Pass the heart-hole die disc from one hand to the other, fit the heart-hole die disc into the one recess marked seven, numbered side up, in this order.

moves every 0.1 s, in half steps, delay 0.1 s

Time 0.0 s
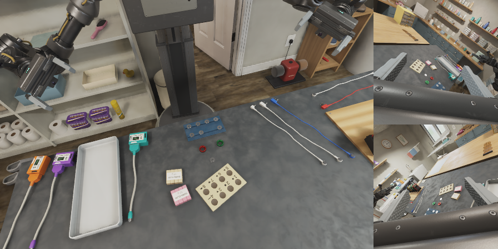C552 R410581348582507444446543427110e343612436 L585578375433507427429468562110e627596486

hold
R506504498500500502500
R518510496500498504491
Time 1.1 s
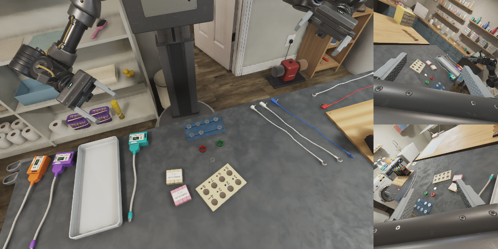C552 R439599342582530451443531424079e354613418 L585578375433507427429468562110e627596486

R597558480503492526500
R597558480503492526493
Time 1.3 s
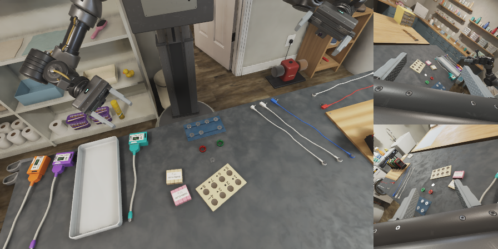C552 R449605340581537454443527422071e360614412 L585578375433507426429468562110e627596486

R597558480503492526500
R595558480503492524492
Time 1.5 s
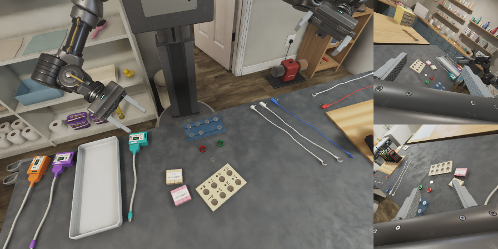C552 R459611338578545457443523421064e368614405 L585578375433507426429468562110e627596486

R595558478503492524500
R595558480503492526493
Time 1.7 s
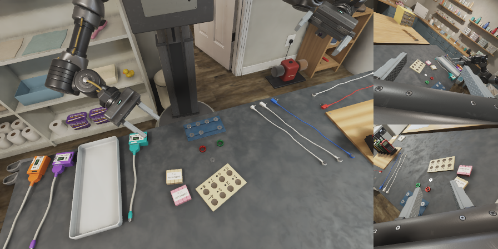C552 R469617336575552460444519419056e376613399 L585578375433507426429468562110e627596486

R595558480503492526500
R595558480503492526492e601484456
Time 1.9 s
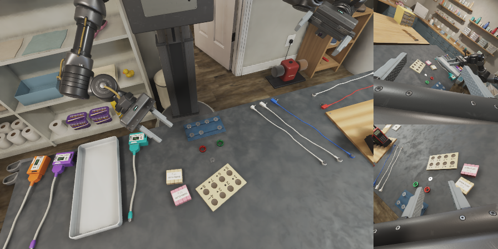C552 R478623334572559463445515418049e385612394 L585578375433507426429468562110e627596486

R595558480503492524500e605482463
R595556480503492524495
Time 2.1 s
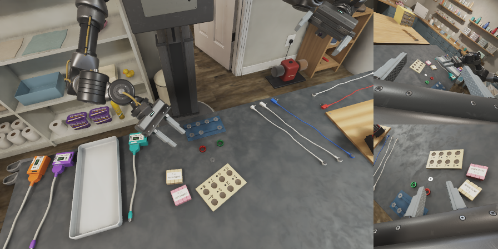C552 R488629332567566466447511416041e395610389 L585578375433507426429468562110e627596486

R589554480503494524500
R584552482503494522493
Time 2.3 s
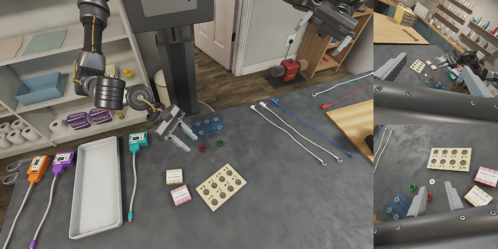C552 R497634330562571468448507415036e405608386 L585578375433507426429468562110e627596486

R578552482502494520500
R574556484502494518496
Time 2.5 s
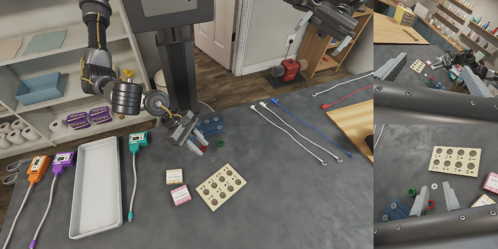C552 R506640328557576471450504413029e415604383 L585578375433507426429468562110e627596486

R558554487502496516500
R532546493502498510500
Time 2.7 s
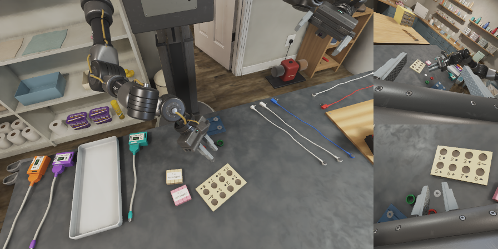C552 R513645327553580472452501412025e425601382 L585578375433507426429468562110e627596486

R512536496
R502530498
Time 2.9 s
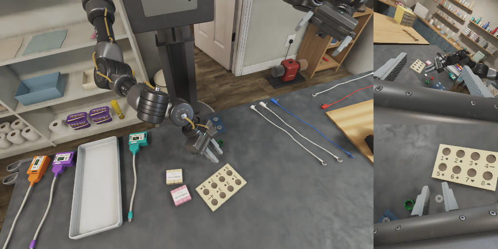C552 R516650326550582473453500412025e431598382 L586578375433507426429468562110e627596486

R498518500
R498508500
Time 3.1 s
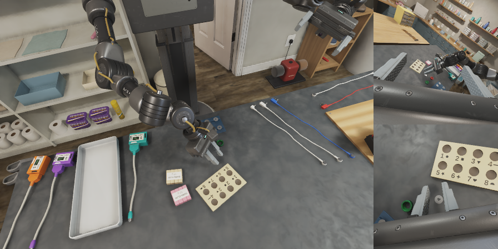C552 R516653326551582473453500412025e432599382 L585578375433507427429468562110e627596486

hold
hold
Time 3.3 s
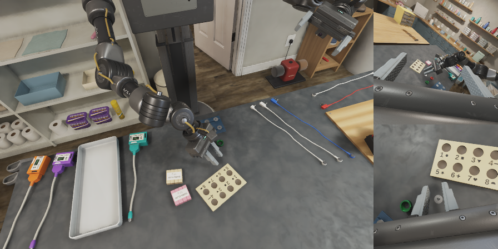C552 R516653326551582473452500412025e432600383 L585578375433507427429468562110e627596486

hold
R498506502500500500484
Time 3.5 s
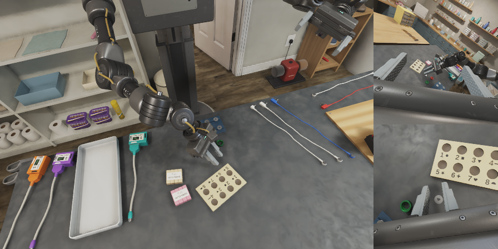C552 R516653326551582473452500412025e432600383 L585578375433507427429468562110e627596486

R498512504
R498516504
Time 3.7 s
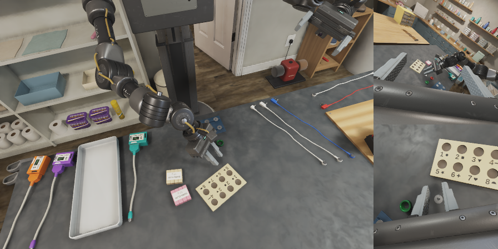C552 R516654326551582473452500412020e431600383 L585578375433507427429468562110e627596486

R500516502
R498514502
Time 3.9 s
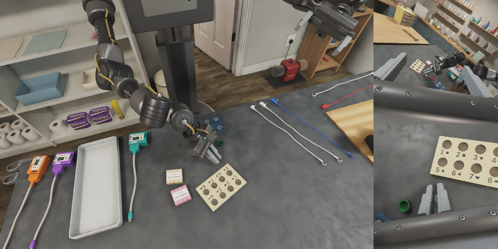C552 R516656326551582473452500412008e431601383 L585578375433507427429468562110e627596486

R494510504
R478506507
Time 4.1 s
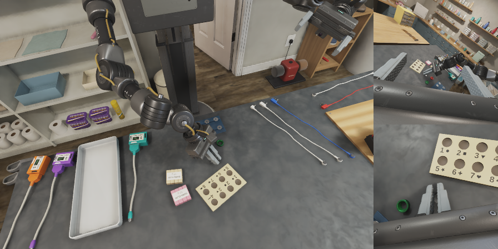C552 R516657327551582473452500412008e431601384 L585578375433507427429468562110e627596486

R464502509500502500500
R450502513500508502500e454532513
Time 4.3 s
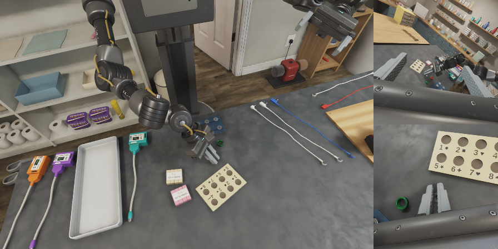C552 R514657327551582473452500412008e429603384 L586578375433507427429468562110e627596486

R444502515500516502500
R442502517502520502500
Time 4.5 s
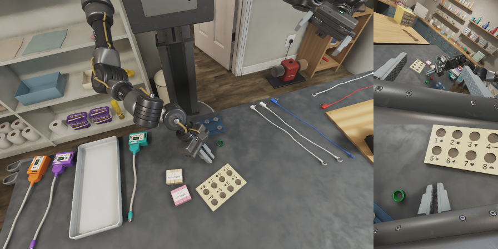C552 R509657329550582471449500414008e425605385 L585578375433507427429468562110e627596486

R444502519502522500500
R445502527500522500500
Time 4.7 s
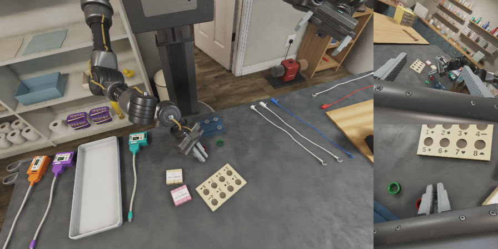C552 R503657330547582467443500418008e419609387 L585578375432507427429468563110e627596486

R449502533500520500500
R455502537500518500500
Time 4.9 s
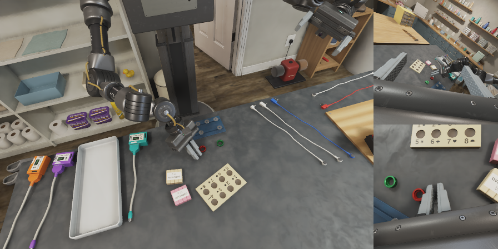C552 R498657333545582463437500422008e414613389 L585578375432507427429468563110e627596486

R459502541502518500500
R463502543502518500500
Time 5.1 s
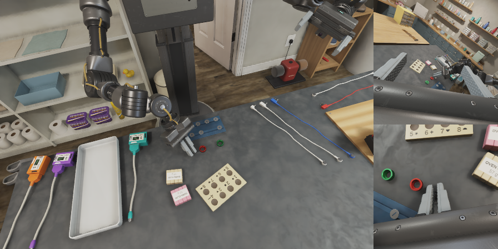C552 R493657336543582461432500426008e410616391 L585578375432507427429468563110e627596486

R463502545500518502500
R467502549500518502500
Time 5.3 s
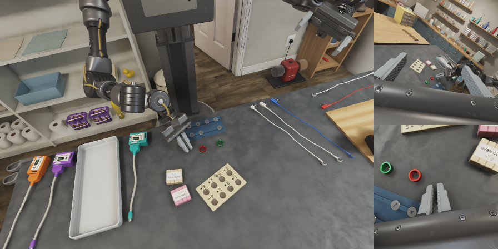C552 R489657341540582459428501431008e407618394 L585578375432507427429468563110e627596486

R469502549500518500500
R475502549502516500500
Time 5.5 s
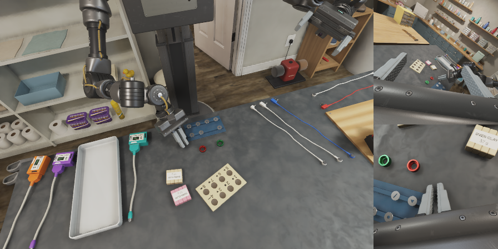C552 R486657346537582456423500436008e405621396 L585578375432507427429468563110e627596486

R477502551502514500500e488506508
R481502554502512500500e486492496
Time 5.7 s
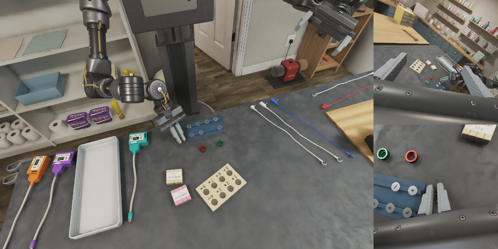C552 R483657351535582454420500440008e403623399 L585578375433507427429468563110e627596486

R481502554500512502500e482478480
R483502554500510500500e479450457
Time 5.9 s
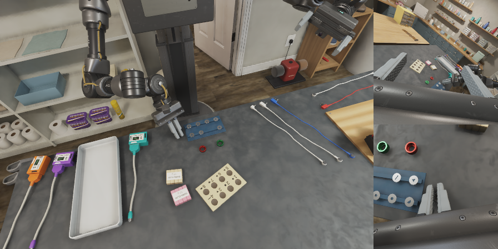C552 R481657356533582453418500443008e402622398 L585578375433507427429468563110e627596486

R483502550502510500500e480426437
R485502540502508500500e489424442
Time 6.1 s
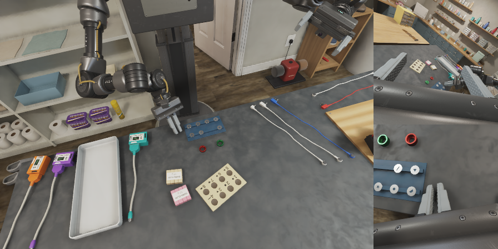C552 R479657361531581451416500447008e399619395 L585578375433507427429468562110e627596486

R489502528502506502500e501442456
R492504516e505466476
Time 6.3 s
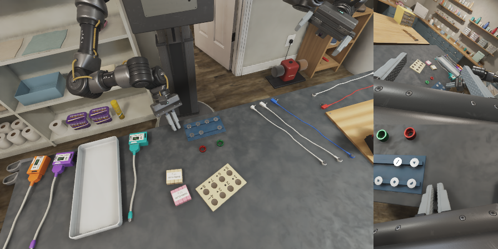C552 R478657365530581450414500449008e398611389 L585578375433507427429468562110e627596486

hold
hold
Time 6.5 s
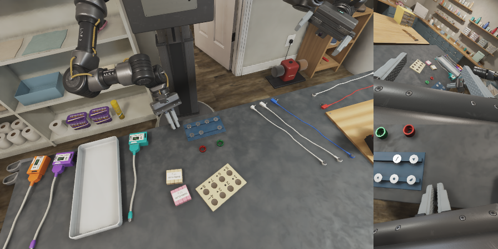C552 R478657366529581450414500450008e398607386 L585578375433507427429468562110e627596486

hold
R498502506 L486504500504498500500
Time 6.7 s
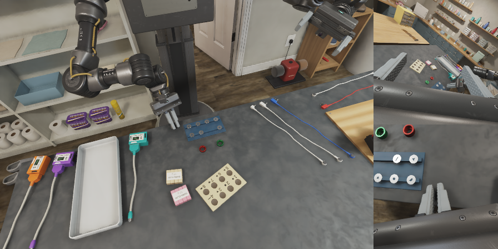C552 R477657366529581450414500450008e398606386 L585578375433507427429468562110e627596486

R498502510e502488492 L470512497510496500491
R498502512e502482488 L446526495518494500500
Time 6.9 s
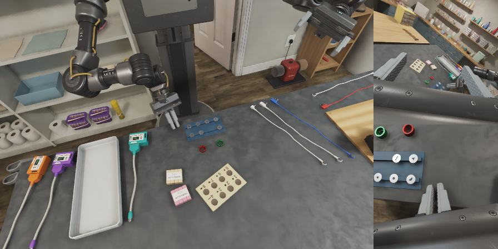C552 R477657367529582450414500450008e399606386 L584579375433508426428467561110e627596486

R498502514e504480486 L424536492524490499483
R498500514e504482488 L408546492530488499500
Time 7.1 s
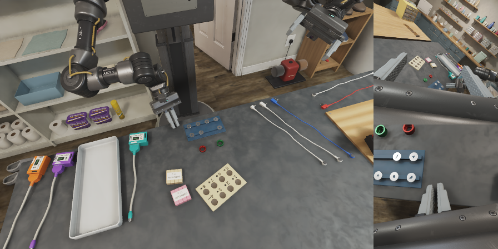C552 R477657367529582450414500450008e399604385 L578582374435513425427463557102e627596485

R498498512e504482488 L400548492534488499491
R498496508e504480488 L398550491536488499500
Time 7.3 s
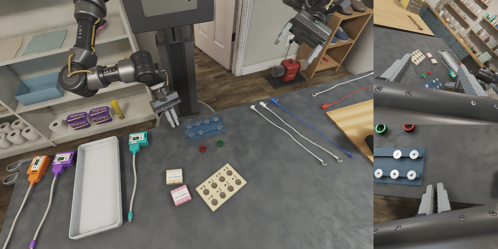C552 R477657369529582450414500450008e399602383 L568587373438522424424457549086e627597482

R500490500e504478486 L398550489536486499492
R502482500502502494500e496476488 L398550489536486499500
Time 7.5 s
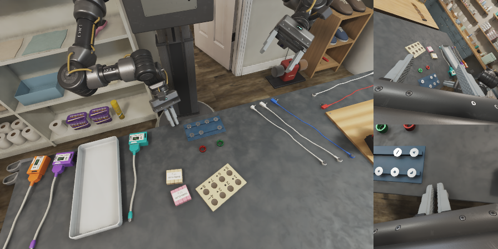C552 R476657370529582450414500450008e400601382 L558592372442531425422451540079e626597474

R500480504506506490500e486478488 L398550489534488499492
R496484512510510480500e462482499 L398550491534488499500
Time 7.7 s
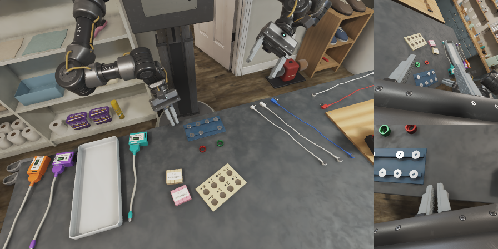C552 R477655370530582451413502450008e400598381 L548597371445540427421447530071e624599463

R496490514515514472500e438494510 L396550491536488499492e441490361
R496494516517514468500e423512526 L398550491536488499500e441462363
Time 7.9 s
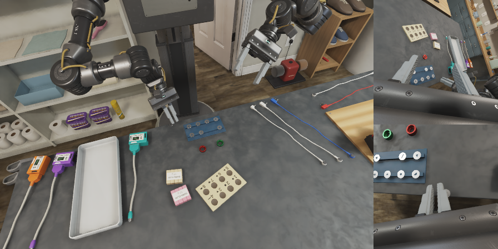C552 R476653371534581453412511454008e397596380 L538602370448549430420444520063e619600450

R496492516517516466500 L398550489536488499492e439440366
R496492516517516466500 L400552492536486499500e431428370
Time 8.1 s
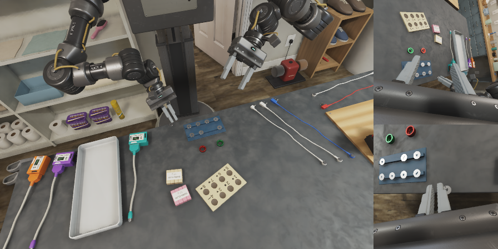C552 R476653372541580456411523460008e390597382 L527607368451557434419442510055e613597436

R498492514515516466500 L400552494536486499493e421424378
R498494516515516466500 L400552494536488499500e413424390
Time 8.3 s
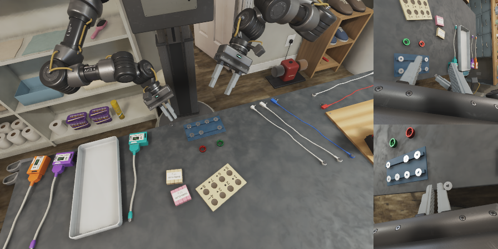C552 R476652374547578458412535467008e382600386 L517613367454565439419441498047e607590423

R496492516515516466500 L406550494534488499495e410430408
R496492514517516466500 L418544496530490499500e420434426
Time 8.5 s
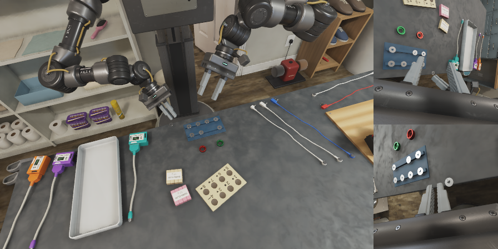C552 R475652376553574459415546474008e376604392 L507618366457572445419442488041e598583411

R496492514515516466500 L436534498524492499500e431456448
R498494514515516466500 L456524499516494500500e449476469
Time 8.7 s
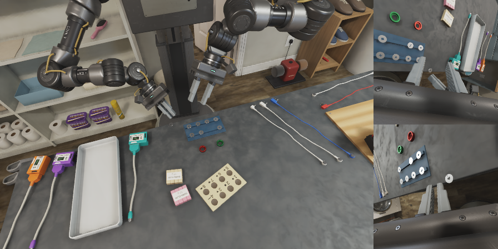C552 R475651377559571461420557482008e370607397 L499622365459577451420444479042e590576403

R498496512515516466504 L474514499510496500500e468482481
R500498510517516466500 L488506500
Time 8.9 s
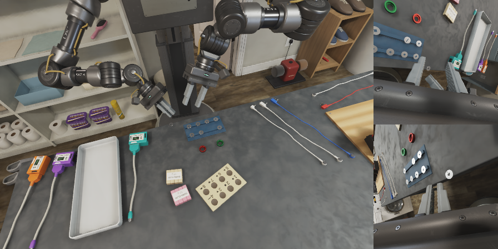C552 R474650378565566461426567490008e365610404 L495624365460579454420445475042e584574400

R500502508517516466505
R500504504515516468500
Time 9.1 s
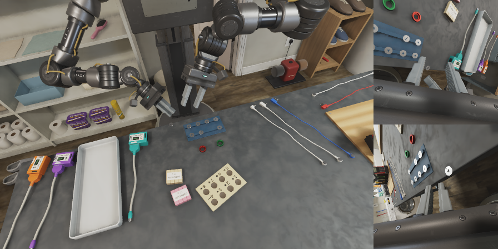C552 R474650379570560461434575499016e361613409 L494625365460580455420445474042e582572398

R500508504515516468504
R502508504515516466500
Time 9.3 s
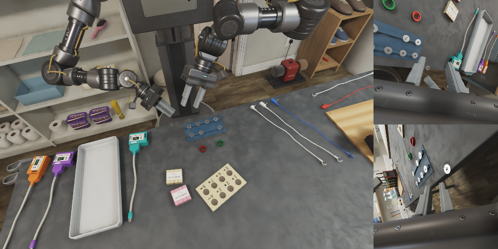C552 R474651380574555460443582506020e359615415 L494625365460580455420445474042e582572398

R500510502517516466503
R500510502515516468500
